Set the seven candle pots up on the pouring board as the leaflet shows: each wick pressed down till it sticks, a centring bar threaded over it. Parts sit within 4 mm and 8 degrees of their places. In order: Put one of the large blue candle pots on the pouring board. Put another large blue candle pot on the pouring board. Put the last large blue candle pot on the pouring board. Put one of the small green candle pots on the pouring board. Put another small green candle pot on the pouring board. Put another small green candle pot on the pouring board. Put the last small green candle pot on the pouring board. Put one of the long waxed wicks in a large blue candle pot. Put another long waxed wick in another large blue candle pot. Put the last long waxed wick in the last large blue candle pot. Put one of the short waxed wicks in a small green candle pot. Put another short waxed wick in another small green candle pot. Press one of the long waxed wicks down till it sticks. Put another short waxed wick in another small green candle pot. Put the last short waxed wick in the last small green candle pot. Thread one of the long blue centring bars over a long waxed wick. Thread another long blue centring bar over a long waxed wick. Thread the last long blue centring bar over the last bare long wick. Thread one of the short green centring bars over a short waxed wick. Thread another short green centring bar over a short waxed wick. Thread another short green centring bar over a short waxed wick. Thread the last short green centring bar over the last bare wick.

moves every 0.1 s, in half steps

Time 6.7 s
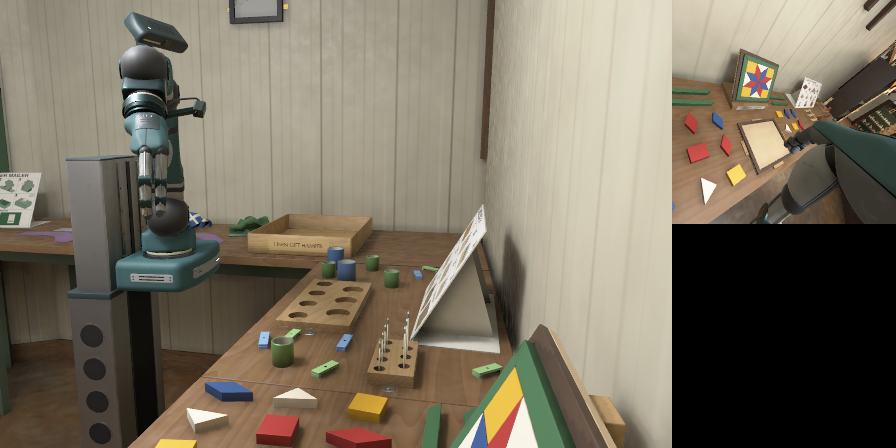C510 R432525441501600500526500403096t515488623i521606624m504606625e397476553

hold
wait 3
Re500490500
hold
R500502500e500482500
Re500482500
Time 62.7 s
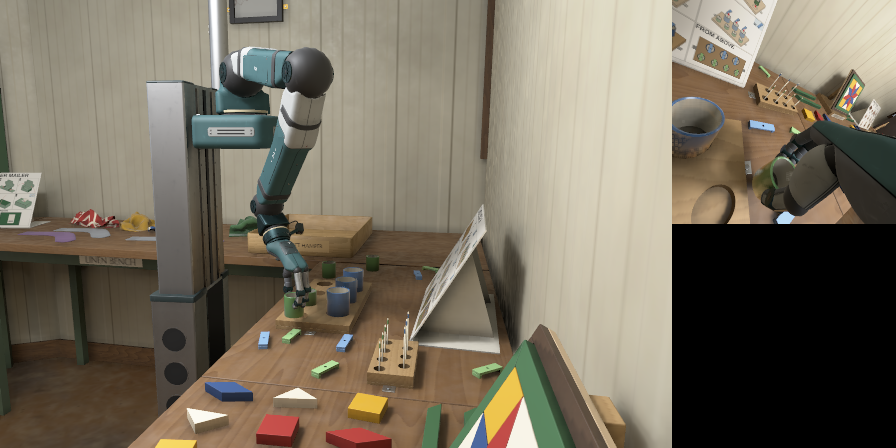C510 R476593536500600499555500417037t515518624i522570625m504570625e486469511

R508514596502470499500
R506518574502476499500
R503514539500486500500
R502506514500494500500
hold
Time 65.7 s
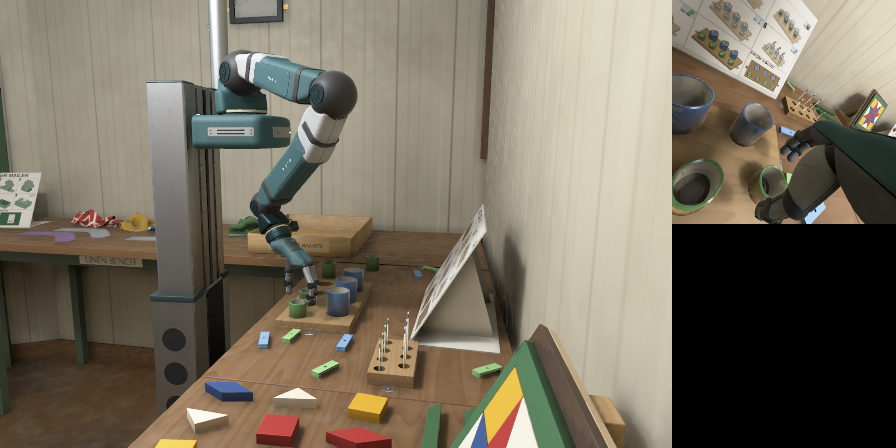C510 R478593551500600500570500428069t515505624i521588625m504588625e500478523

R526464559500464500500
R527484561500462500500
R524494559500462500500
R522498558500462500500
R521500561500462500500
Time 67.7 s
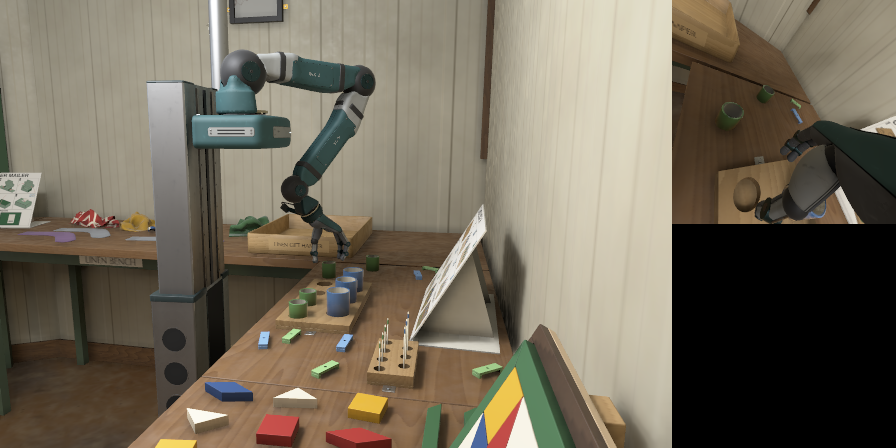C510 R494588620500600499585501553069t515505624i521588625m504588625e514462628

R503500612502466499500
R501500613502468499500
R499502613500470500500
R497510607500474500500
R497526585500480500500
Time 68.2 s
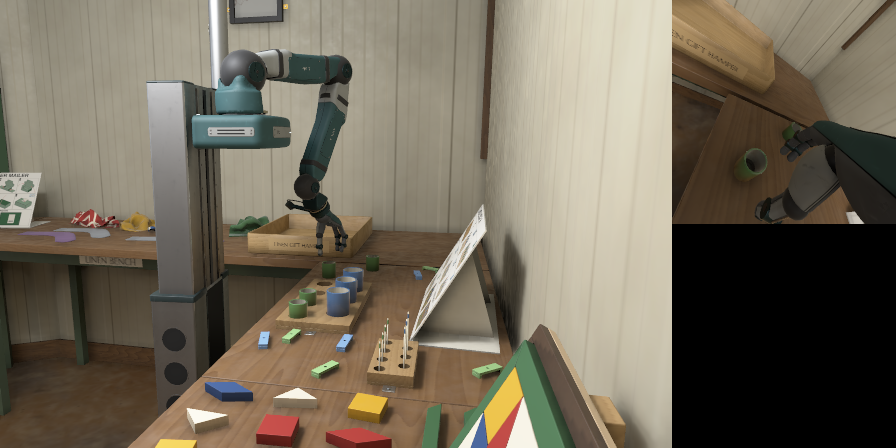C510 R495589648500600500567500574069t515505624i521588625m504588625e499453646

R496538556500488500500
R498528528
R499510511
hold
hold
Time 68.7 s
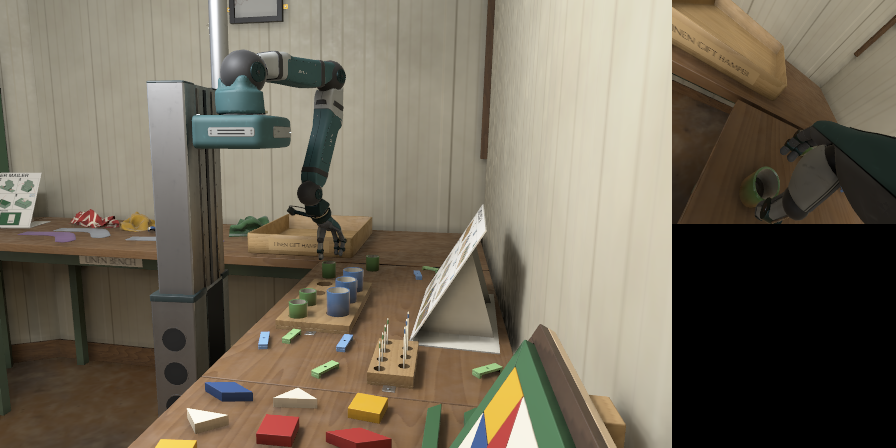C510 R495594656500600500563501578069t515505624i521588625m504588625e495456650

R497524497500500500500
R494548495
R497550497
R500536500
R500520500
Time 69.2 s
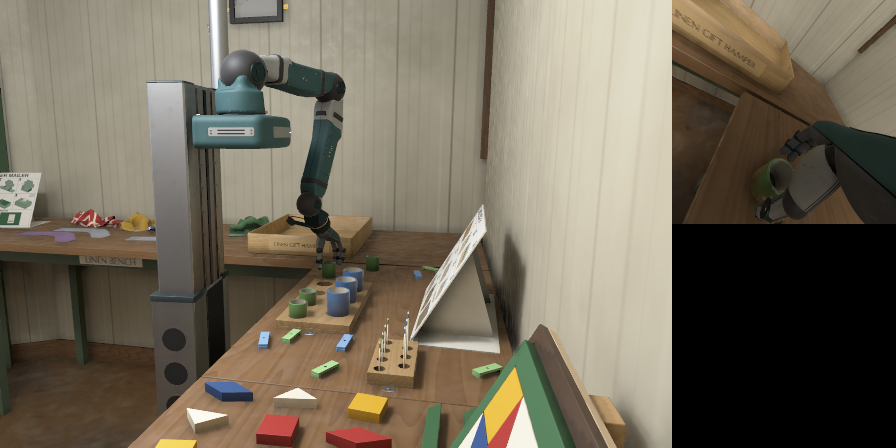C510 R494603655499600500563501578069t515505624i521588625m504588625e495465650

hold
hold
hold
Rt500505500i500495500m500495500
hold
Rt500505500i500495500m500495500
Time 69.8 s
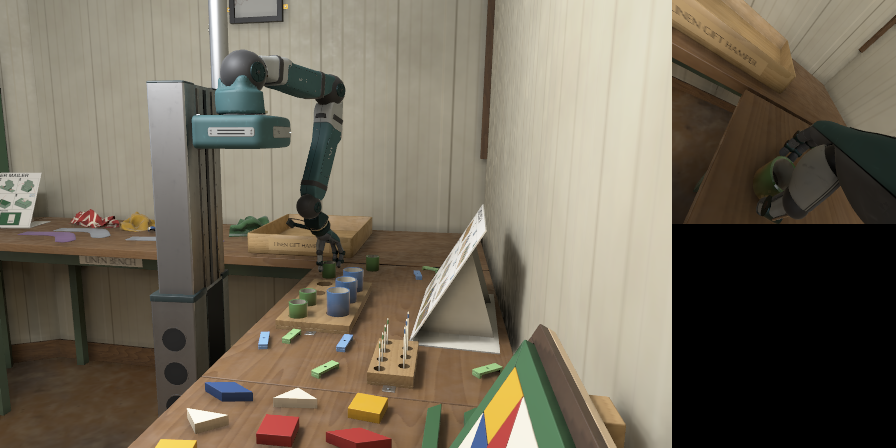C510 R494604655499600500563501578060t515509624i521584625m504584626e495466650

Rt500505500i500495500m500495500
Ri500495500m500495500
Rt500504500i500495500m500495500
Rt500504500i500495500m500495500
Rt500504500i500495500m500494500
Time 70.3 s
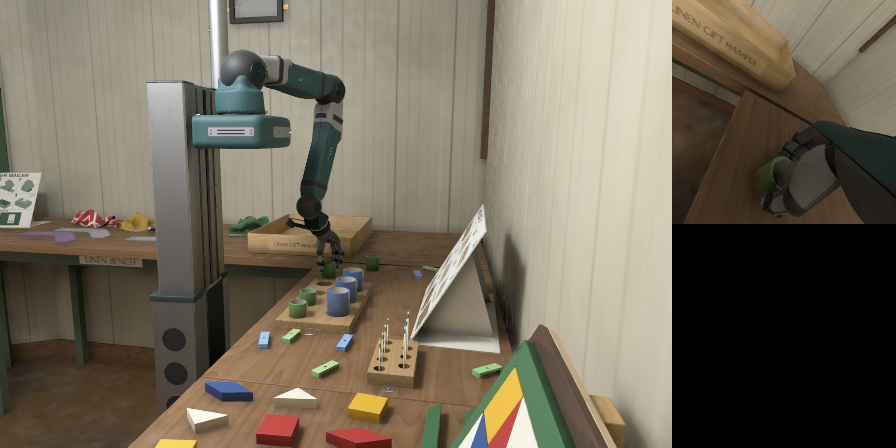C510 R494604655499600500563501578047t516515624i521576625m504576626e495466650

Rt499504500i500495500m500495500
Rt499504500i500495500m500495500
Rt500499500i500495500m500494500
Rt501510499i500494499m500497499
Rt502522495i499489497m500495497
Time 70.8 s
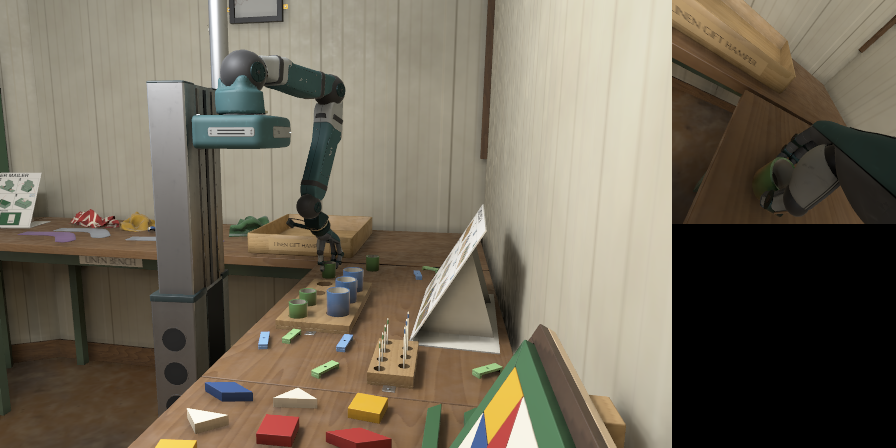C510 R494604655499600500563501578040t515516625i521571625m504571626e495466650

Rt503532492i499484496m500493497
R500484494t502529492i499484495m500491497
R497454484500502500500t502529492i499481495m501488497
R495440457500508500500t501522496i500485497m501491498
R491452421500516500500
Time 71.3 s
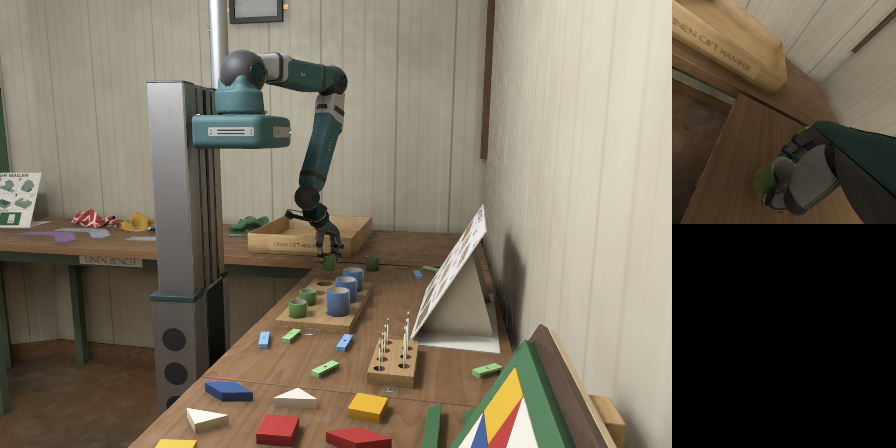C510 R493595650500600500566500576038t515518624i521571625m504572625e496460649

R489472395500522500500t502525494i499484496m500490497
R487488383500528500500t502528492i499483495m500489497
R487498381500532500500t503530492i499482495
R487502381500536500500
R488500386500538500500
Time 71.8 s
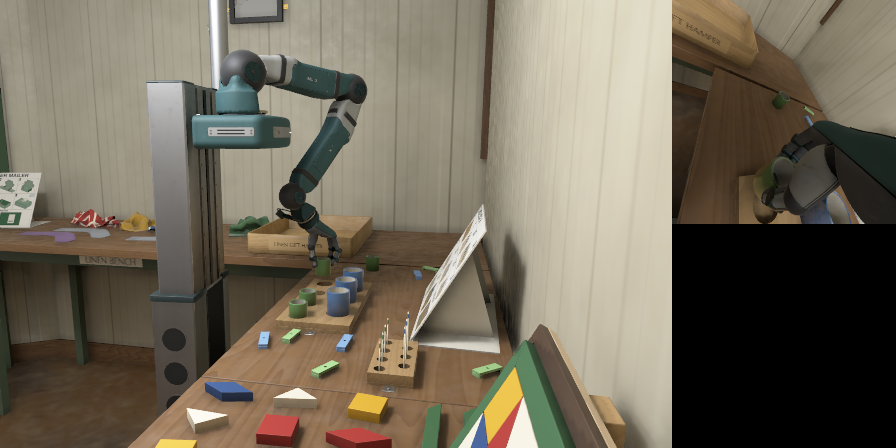C510 R490593621499600501584500555038t515518625i521571625m504572626e510468633

R490500392500540500500
R489502403498540501500
R490506411498540499500
R491510423499538498500
R494516439500532500500
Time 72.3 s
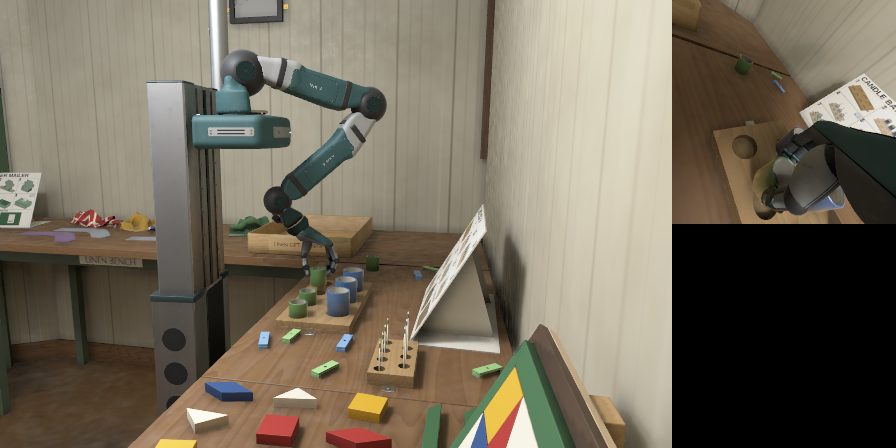C510 R487594599500600501597500523038t515518625i521571625m504572626e522479606

R496516459498522501500
R498508480
hold
hold
hold
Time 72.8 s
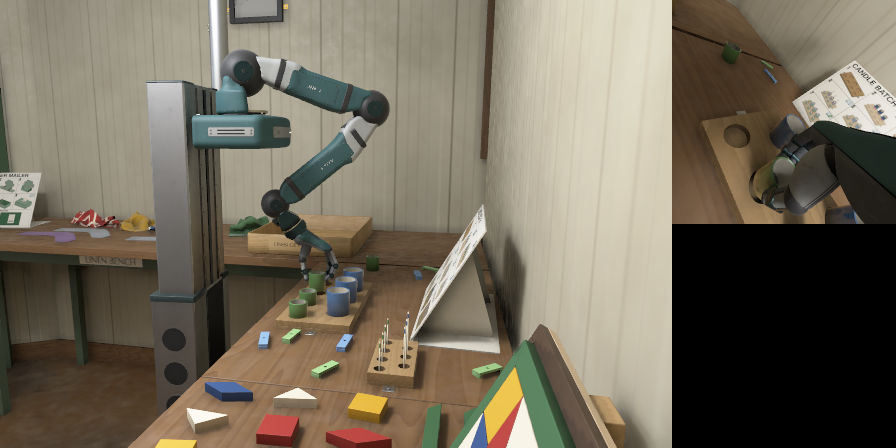C510 R487596595500600500599500517038t515518625i521571625m504572626e523482597

R500508500
R500516500
R500520500
R500520500
R500520500
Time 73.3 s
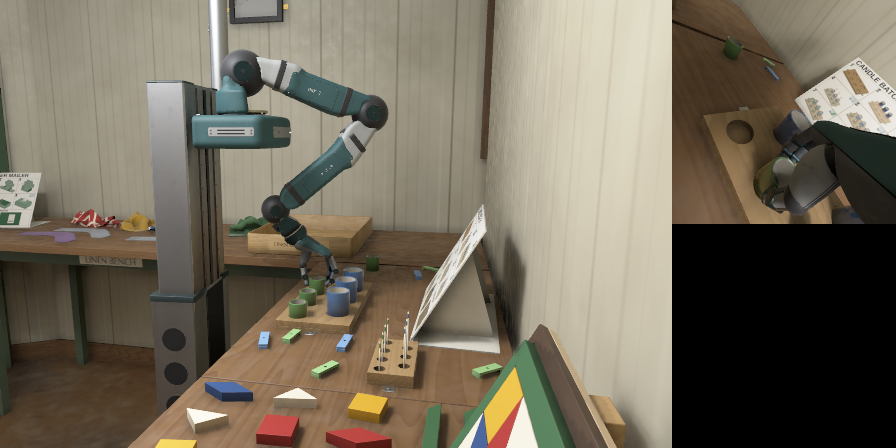C510 R487600595500600500599500517038t515518625i521571625m504572626e522485597

R498518501
R500510500
R500504500
R500502500
hold
Rt502523495i499486497m501492498
Rt501508499i500495499m500497499
Rt500499500i500501500m500501500
Rt500497500i500503500m500503500
Rt500496500i500505500m500505500
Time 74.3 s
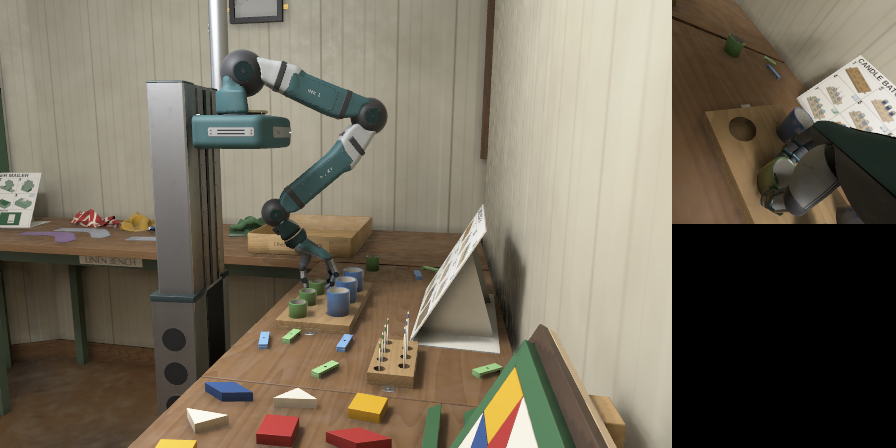C510 R487602595500600500599500517042t515516625i522573626m504573626e522487597

Rt500485499i500517499m500516499
Rt500488500i500514500
Rt500493500m500509500
Rt500499500
Rt500501500
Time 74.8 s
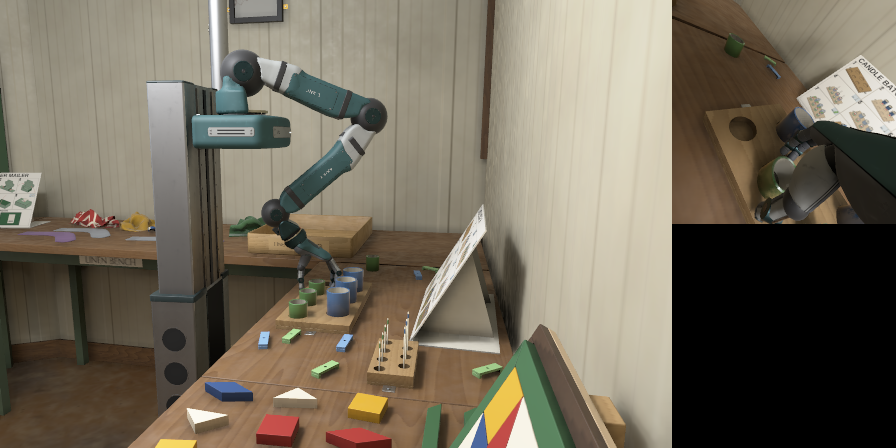C510 R487602595500600500599500517070t515504624i522589626m504589626e522487597

R500496500
R501470502
R504444507500496500500
R518442532500484500500
R533456561500472500500
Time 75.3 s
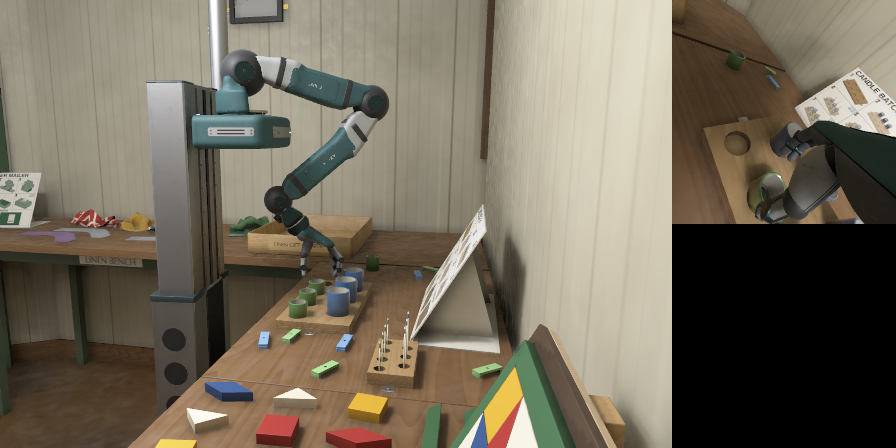C510 R489593599500600500597500524069t515505624i522589626m504589626e523479601

R544476583500466500500
R550488596500466500500
R553496597500468500500
R553498597500472500500
R551500599502476499500
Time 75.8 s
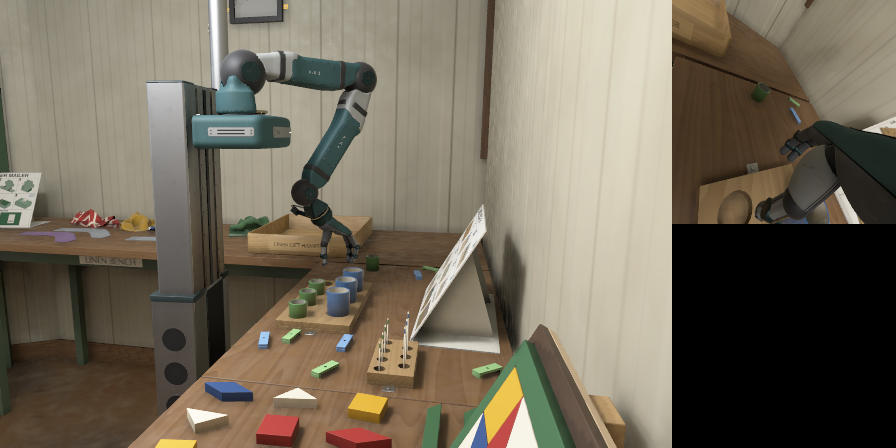C510 R502590622500600500587500550069t515505624i522589626m504589626e517461624

R551498599502480499500
R551498599500482500500
R553498599500484500500
R551498597500486500500
R551498597500488500500
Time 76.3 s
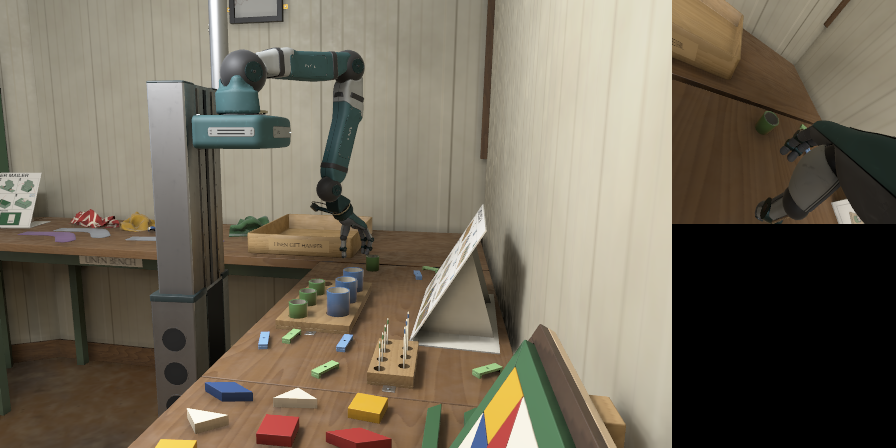C510 R516590647500600500578501562069t515505624i522589626m504589626e508451635

R551498597500488500500
R551500597502490499500
R553502597502490499500
R550506594500492500500
R540514578500494500500
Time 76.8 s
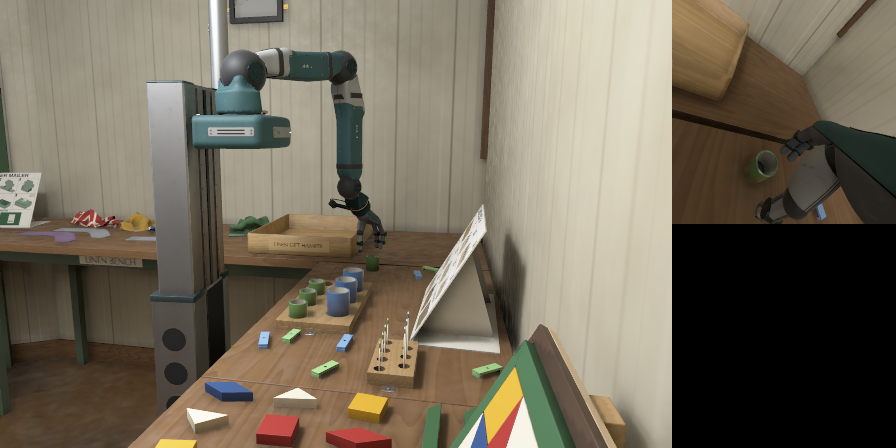C510 R529591672499600499573501569069t515505624i522589626m504589626e503450641

R530522556502496499500
R516518531
hold
hold
hold
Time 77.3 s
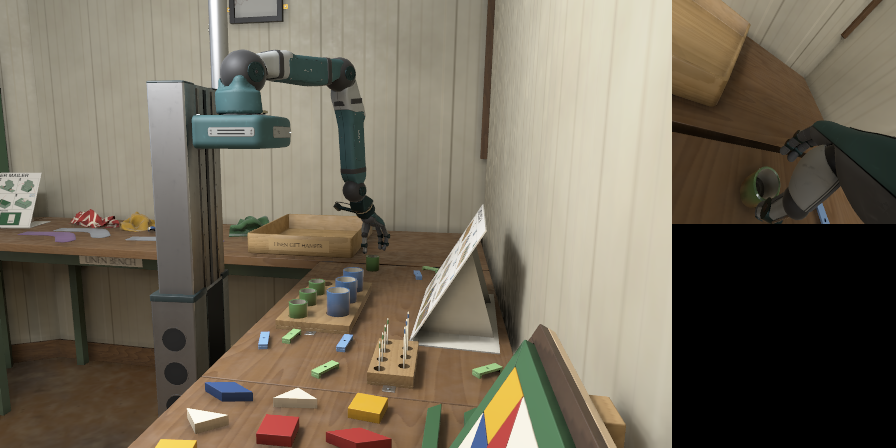C510 R532594678500600500572500570069t515505624i522589626m504589626e502455643

hold
R498524499
R497546497
R497550497
R499538498
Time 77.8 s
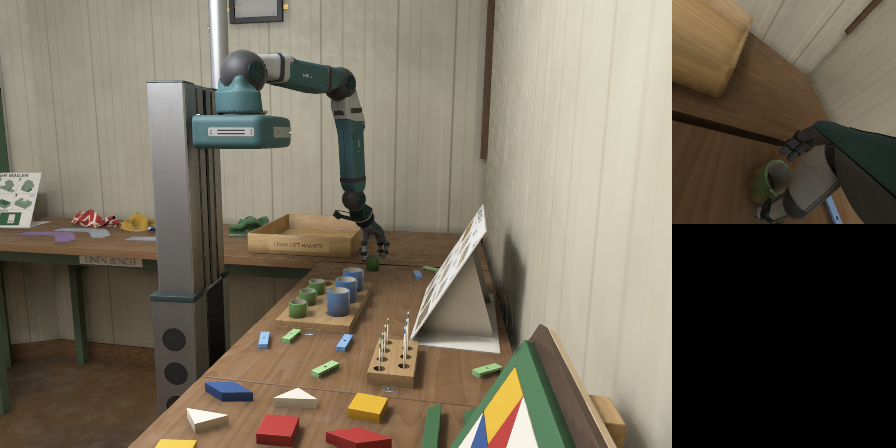C510 R532602677500600500572500570069t515505624i522589626m504589626e503462643

R499522498
hold
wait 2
Rt500505500i500496500m500495500
hold
Ri500496500m500495500
